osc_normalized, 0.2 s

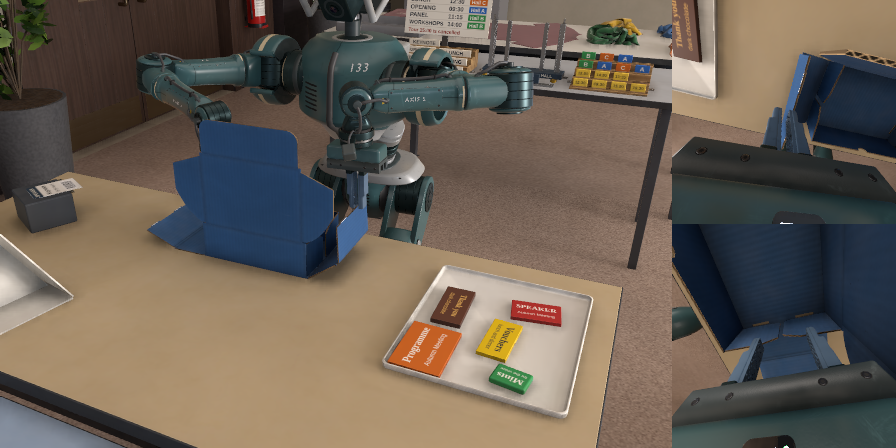R 448 -126 87, -2 -1 -100, 100 5 -2, 60. L 430 199 156, 2 4 -100, 3 -100 -4, 8. Base. Camera 1531 695 709, -80 -40 -45, -44 90 -1

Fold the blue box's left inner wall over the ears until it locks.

[0.000, 0.000, 0.000, 0.000, 0.000, 0.000, -0.10, -0.001, 0.139, -0.150, -0.197, -0.018, 0.001, 0.83, 0.000, 0.000, 0.000]
